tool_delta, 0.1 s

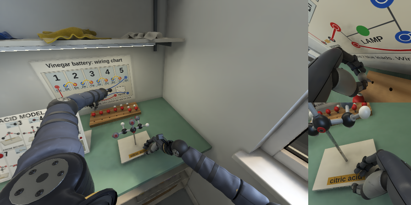R -47 554 339, -73 67 -16, -8 14 99, 22, tips 15 29 125, 23 65 126, 5 66 126, -10 40 66, -22 39 59. L -498 503 685, -26 97 4, 90 25 -36, 15, tips 15 -30 124, 23 -59 125, 6 -60 125, -10 -42 56, -22 -42 51. Base. Head 36 34. Camera 591, 0 55 83, 100 0 0

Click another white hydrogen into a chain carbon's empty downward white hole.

R503500496500498500509t500500500i500500500m496517505r500500500l500500500 L520526474499501507485t501491498i499505498m500504498r500500500l501501501 B500500500 E500500
